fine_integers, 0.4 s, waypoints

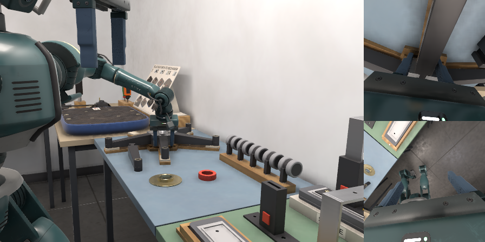R 359 -213 384, 0 0 -100, 0 -100 0, 110. L 286 593 35, -8 32 -94, -97 -24 0, 54. Base. Camera 539 -689 391, -13 97 -20, 99 14 1
35857,-21297,38444,-31411,-6,2,11000,28617,59287,3494,-22877,18004,3930,5385,0,0,0

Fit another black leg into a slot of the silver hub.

35832,-21255,38462,-31415,-6,-3,11000,27134,58492,11497,-22942,17879,4128,5385,2,1,0
